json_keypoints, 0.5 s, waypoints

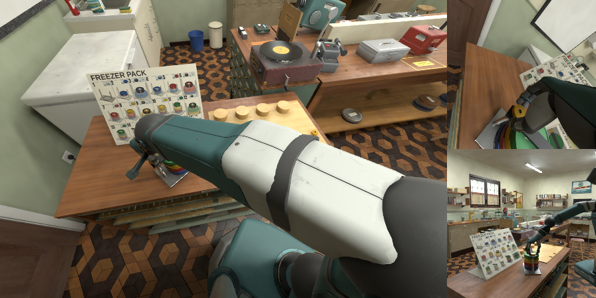R 112 544 970, 0 0 -100, 13 99 0, 33, tips 15 23 125, 21 70 126, 4 71 126. Base. Head 30 56. Camera 2 208 1421, 49 28 -83, 49 -87 0
{"arm": {"points": [111.9, 543.7, 1090.3, 108.3, 518.0, 970.2, 114.9, 570.2, 970.4], "thumb": [15.1, 22.9, 124.8], "index": [20.8, 70.3, 125.8], "middle": [4.3, 70.8, 125.7]}, "base": [0.0, 0.0, 0.000], "head": [0.518, 0.976]}

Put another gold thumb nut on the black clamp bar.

{"arm": {"points": [117.5, 543.9, 1113.4, 113.8, 516.1, 993.3, 121.1, 572.7, 993.5], "thumb": [15.2, 19.3, 124.8], "index": [20.7, 73.5, 125.7], "middle": [4.3, 72.8, 125.7]}, "base": [0.0, 0.1, 0.000]}
